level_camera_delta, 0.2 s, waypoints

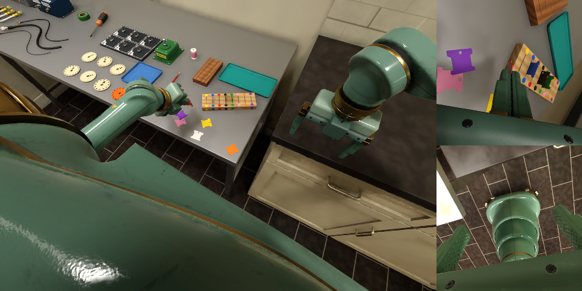R 237 386 222, 0 100 0, 85 0 -53, 110. L -120 520 461, 38 71 59, 75 -62 26, 0. Camera 606, 0 88 47, 100 0 0

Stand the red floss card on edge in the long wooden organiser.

R500500500500500500500 L541491518489513523499
